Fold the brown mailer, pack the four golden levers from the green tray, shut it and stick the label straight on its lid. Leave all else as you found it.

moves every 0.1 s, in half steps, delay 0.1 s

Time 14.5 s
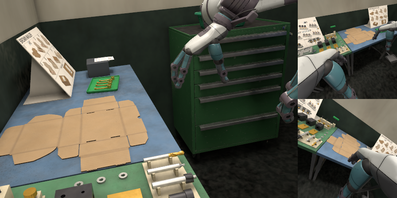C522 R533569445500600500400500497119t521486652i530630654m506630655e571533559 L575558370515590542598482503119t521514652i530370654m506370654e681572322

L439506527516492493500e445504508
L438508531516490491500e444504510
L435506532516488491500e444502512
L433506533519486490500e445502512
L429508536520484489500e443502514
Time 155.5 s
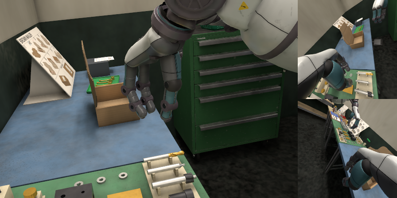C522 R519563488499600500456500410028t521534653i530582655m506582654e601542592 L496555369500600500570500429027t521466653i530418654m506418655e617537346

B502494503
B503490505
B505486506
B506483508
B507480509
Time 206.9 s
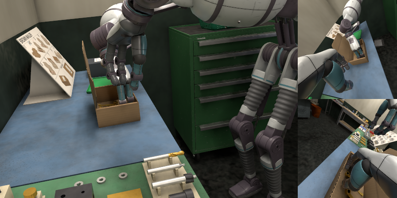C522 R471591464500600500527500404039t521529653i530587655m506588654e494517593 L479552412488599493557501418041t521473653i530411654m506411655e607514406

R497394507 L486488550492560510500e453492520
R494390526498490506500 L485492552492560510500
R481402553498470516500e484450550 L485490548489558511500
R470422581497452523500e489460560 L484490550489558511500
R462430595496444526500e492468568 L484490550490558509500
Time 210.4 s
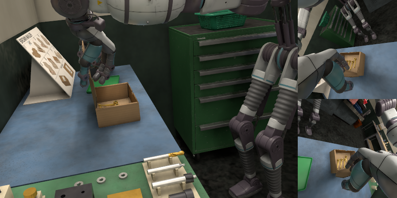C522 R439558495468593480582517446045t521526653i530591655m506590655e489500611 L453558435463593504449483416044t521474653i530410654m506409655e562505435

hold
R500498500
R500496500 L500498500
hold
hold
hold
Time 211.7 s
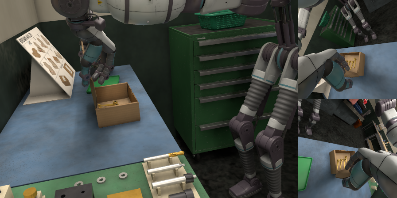C522 R439558495468593480582517446032t521532653i530584655m506584655e489500611 L453557435463593504449483416032t521468653i530415654m506417655e563505435

Rt500504500i500495500 Lt500496500i500504500m500506500
Rt500505500i500495500 Lt500495500i500504500m500501500
Rt500505500i500495500 Lt500495500i500504500
Rt500500499i500495500 Lt500495500i500504500
Rt500499500i500495500 Lt500495500i500504500
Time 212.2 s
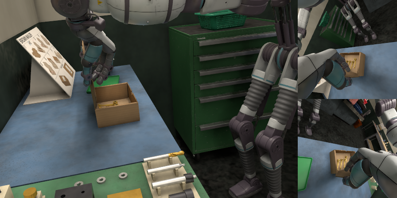C522 R439558495468593480582517446023t521538654i530577655m506586654e489500611 L453557435463593504449483416019t521462653i530421654m506422655e563505435

Ri500494500 Lt500495500i500505500
Rt500499500i500494500 Lt500495500i500505500
Ri500494500 Lt500500499i500505500
Ri500494500 Li500505500
Rt501507499i500496498m500498500 Li500505500
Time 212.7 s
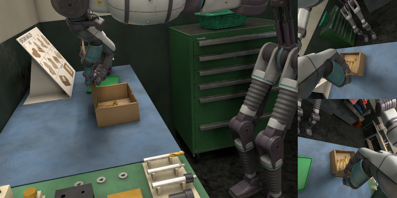C522 R439558495468593480582517446020t521537653i530568655m506586654e489500611 L453557435463593504449483416011t522456654i530428655m506422655e563505435

Rt501513497i499494497m500497499 Lt500501500i500505500
Lt500501501m500501500
Rt501510497i500495498m500495499 Lt501492498i499505498m500504498
Rt501510497i500493497m500495499 Lt500500501i500501500m500502500
Rt502512496i500491496m500495499 Lt500499500m500501500
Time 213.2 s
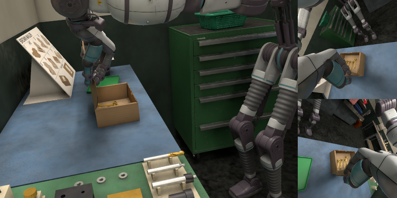C522 R439558495468593480582517446011t521543652i529564653m506585654e489500611 L453557435463593504449483416008t522457653i530434654m506423655e563505435

Rt502514495i499490495m500495498 Lt500492498i500506498m500503499
Rt502516495i499489495 Lt502481493i499512495m501506497
Rt502518494i499487494m500495498 Lt503474490i499517493m501509496
R503500497500508500500 L501500503500494500500t503477491
R509500495500516500500t503518494i500486494m500495499 L500500506500486500500m500506498
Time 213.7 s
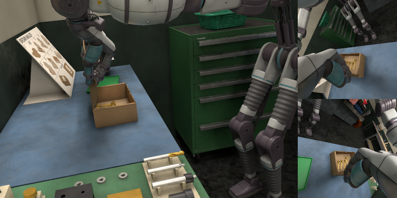C522 R439558495468593480583517446007t521546651i529563653m506582653e489500611 L453558435463593504449483416001t521453652i530436654m506426653e562505435

R510500496502522501500i500485494 L501500507500478500500
R512498496502526501500t503519494 L501498507500472500500
R514498497500532500500 L506498507499468502500e539516466
R516498498500536500500t503520493i499485494m500496500 L511500509497464501500
R517498494502540501500t502515495i499488495m500498500e499480523 L514498512497460501500
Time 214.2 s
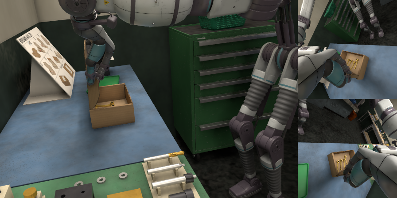C522 R441558494465593488570517430005t521546652i530563653m506579653e489499615 L453558436463593496467483407001t522453652i530437654m506428653e569509430

R518498492502542501500t503514496e498476516 L514498514500458500500
R518498488501542503500 L512500518500458500500
R517498483499542502500t504517494i500487494 L508498523499458502500
R517500479500544500500t503516495i500488495 L505502526497456501500
R512498475502546501500t503518494m500498499 L498498527497454501500t502477491m500502500
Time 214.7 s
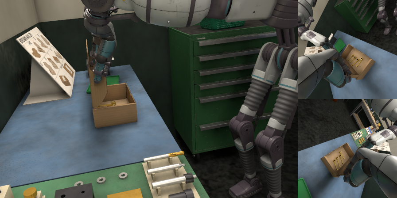C522 R445557493462593503539519410005t521545652i529562653m506578653e489494619 L457557440468593481504481402000t522454652i530437654m506429652e580514421

R508496475502546501500t503520492i499487494m500497499e497476475 L495498522498456499500
R504498480502542501500t502522492i499486493e497480475 L494500519500460500500
R503498488501526503500t502523491i498484493m500497499e498488484 L497500514499474502500
hold
R501498498500502500500t503524491i499483493 Li499516492m500498500
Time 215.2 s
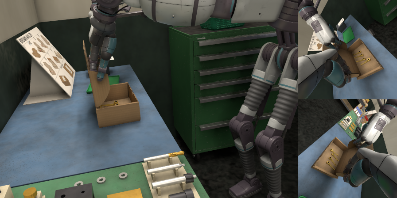C522 R447558489466592518504520402003t521545652i530562653m506574651e488490614 L456557444477593470539480410000t521454652i530437654m506431652e584516419

Rt505523492
hold
hold
hold
R500498494500510500500 L495500507498476499500e498492499
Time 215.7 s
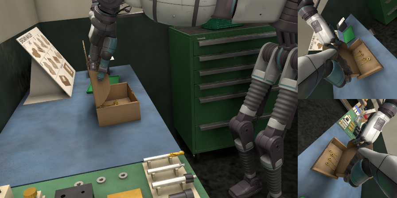C522 R447558489467593518503520402003t520544653i527562654m506573651e488490614 L456557444477592470539481410000t522454653i534438653m507430652e585516419

R503500493500518504500 L495500513497456501500t504476490e506494496
R519506497496514520500 L511506515495466517500e544514477
R537516504491506537500 L533516513491486537500e587536460
R550524509489502548500t507524491 L548524511488496547500t510475491i495513494m499497502
R549530511489500549500 L547526512488498547500
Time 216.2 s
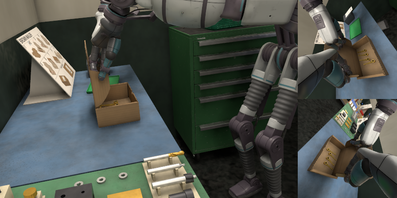C522 R450558489456588518491516402003t518544653i527561654m507573651e488489616 L459559446472588462559485421000t517454652i533439653m507432652e594519414

R543534511489500548500 L539530511486498546500t512475490
R537538509489500548500 L535532510486498546500
R536544508489500548500 L533538509487498549500
R534548507489502549500e515576500 L531540508487498549500t514476490m499499500e587576514
R527548507490502546500 L525540508487500544500e577584529
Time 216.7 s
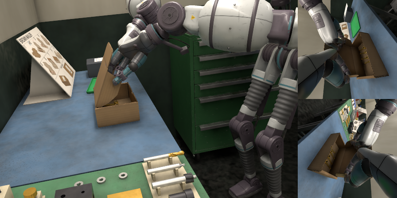C522 R460565491424564509488500401002t518545653i527561654m506573651e491503623 L468565449439565455562504422000t516453652i527438653m507431653e621533409

R520546504492502542500 L517538505486498540500e568594545
R517548505492500540500 L516538504487496538500t515475491m499498501e563602558
R516548504492500540500 L514540503489496539500e561612574
R514546503493502538500 L512540503490498537500e555618589
R508532501497502525500 L506528500493496523500t516475490e534584570
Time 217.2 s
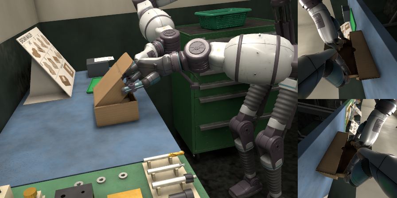C522 R464573492405532505490486401002t518545653i527561654m506573651e495520621 L473573450420534451557519420000t516454652i527438653m507431653e639555419

R503518499t508524491
hold
L499504502500496500500
hold
R500506500
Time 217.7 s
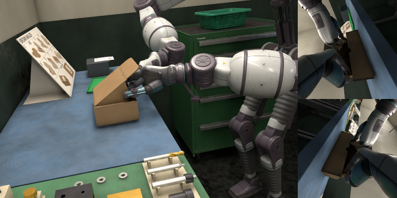C522 R465576492403522505492483402002t519545653i527562654m506572651e496524619 L474576450417523449555522420000t518453652i527437654m507431653e644565427

Rt507521493i502485494 Lt513478492i501514494
Rt503509498i501494498 Lt506491497i501506498m500499500
Rt500499500i499500500 Lt500501500i500499500m500499500
R500506500500502500500i498501500m500501500
Rm500502500 Li499499500m500498500
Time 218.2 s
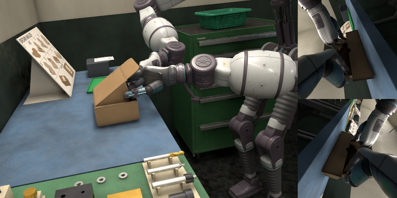C522 R465577492403522504492484402004t518543653i528562654m506572651e496525619 L475576450417523449555522420001t517455652i528437654m507431653e644566428

Rt501500500i500502500m500502500 Lt501499499i500498500m500498500
Rt501499499i499504500m500503500 Lt501500499i500497500m500497500
Rt502495499i499508499m500507501 L498502499t502504500i500492500m500492501
Rt503491499i501515501m500512502 Lt504509500i501486500m500488501
Rt504487500i502519501m500515503 Lt506511501i501486501m499489502
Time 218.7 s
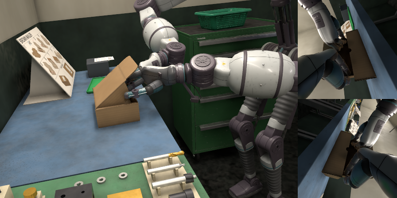C522 R465577492403522505491483402012t518540653i526566654m506577651e496525619 L474576450418524449556523420008t517459652i527433653m507427653e643566428

Rt502488501i503517501m500516503 Lt506509500i502490501m499494501
Rt501490501i502515500m500515502 Lt502502501m499499501
Rt500491501i501513500m500513501 Lt499498500m500501500
Rt500490500i501513500m500512500
Rt500490500i501511500m500510500
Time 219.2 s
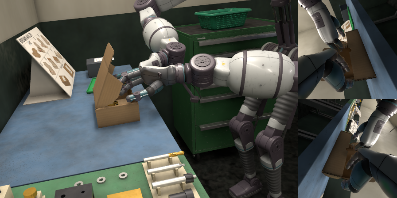C522 R465577492403522505491484402051t521524653i529591655m506600655e496525619 L474576450418524448556523421029t522468653i529419654m506417654e643566428

hold
Rm500502500
Ri500501500m500499500
Rm500498500
Rm500497500 L501500498
Rm500497500 L501500496
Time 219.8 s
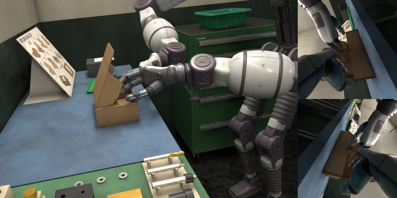C522 R465577492403522505491484402071t521514653i530602655m506608655e496525619 L474576450418524448556523421027t521466653i529419654m506418654e643566428

Rm500497500 L500500494
R502500501m500497500 L502500494
R521494506501500496500m500497500 L524494499501500496500
R549486513501500492500 L551486503504500491500
R554476532497502481500e500492532 L564476487510502485500
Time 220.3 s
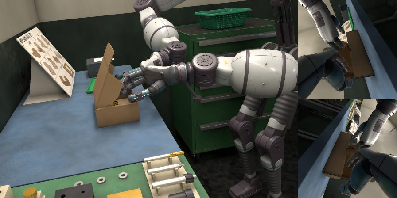C522 R468577493403524505491484402069t521514653i530602655m506603655e497525620 L477576449418526448557522421027t521466653i529419654m506418654e645565427

R543470554490506470500e501484556 L560472464518502477500
R518468568484510465500e504478575 L543470442524502473500
R499474571480512464500e509478584 L528476431528502474500
R488476573480512464500e512476589 L521480427529502475500e509374435
R490480556484510470500e510480571 L515482441525502480500e505404455
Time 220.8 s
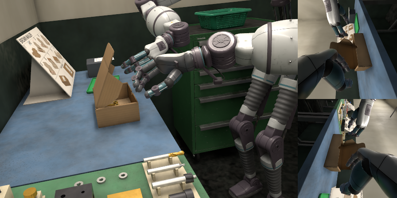C522 R476570508414550506479476405068t521514653i530602655m506602655e498521635 L490570438425550457560524424027t521466653i529419654m506418654e652537407

R495488528e505488535 L508488469e502448479
Le499484493
L499500497501500498500
hold
hold
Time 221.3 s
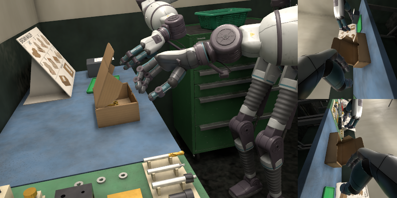C522 R475569513419559506474474407068t521514653i530602655m506602655e499519644 L492569432429559462562526426027t521466653i529419654m506418654e653525401

R502500501
hold
R502500501 L502500501
R502502501
hold
